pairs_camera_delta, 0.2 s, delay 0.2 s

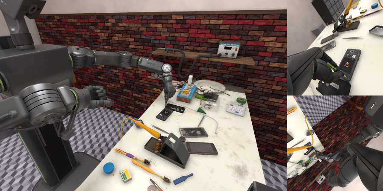R -102 18 472, 89 1 46, -46 -15 88, 16, tips 14 20 91, 14 59 92, 5 37 62, -8 34 56, -18 33 50. L 154 26 953, -12 92 38, -34 -40 86, 0, tips 13 -29 104, 14 -46 106, 5 -38 53, -8 -34 48, -17 -32 45. Camera 558, 0 -88 -48

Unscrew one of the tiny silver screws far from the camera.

R: position x=+0 y=+0 z=+0 grip=-1 thumb thumb_x=+0 thumb_y=-1 thumb_z=+0 index index_x=+1 index_y=+0 index_z=+0 middle middle_x=+0 middle_y=-1 middle_z=+0 ring ring_x=+0 ring_y=+0 ring_z=+0 little little_x=+1 little_y=+0 little_z=+0 | L: position x=-1 y=+0 z=+4 rotation rx=+0.6 ry=-29.1 rz=-16.1 thumb thumb_x=+3 thumb_y=-20 thumb_z=-8 index index_x=+4 index_y=+21 index_z=-10 ring ring_x=+0 ring_y=+0 ring_z=+0 little little_x=+0 little_y=-1 little_z=+0
